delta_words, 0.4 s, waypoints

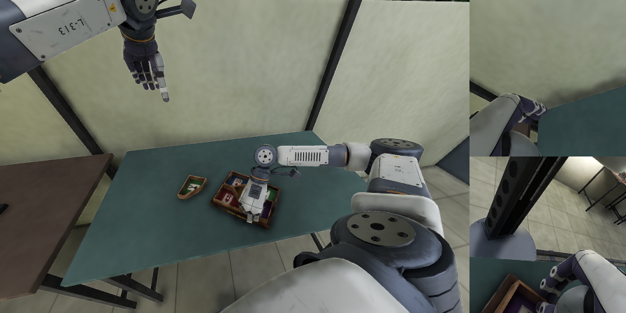R 70 522 279, 0 100 4, -39 4 -92, 0, tips 15 40 124, 23 54 125, 7 53 125, -10 42 56, -22 41 51. L -210 152 452, 0 100 0, 54 0 -84, 96, tips 15 12 123, 21 -106 124, 4 -106 125, -13 -107 122, -28 -104 102. Base. Camera 563, 0 66 75, 100 0 0

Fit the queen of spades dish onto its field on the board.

R down 6 tipaway 0t501513495i499494498m499492496r500500500l501500501 L right 0 B500501500
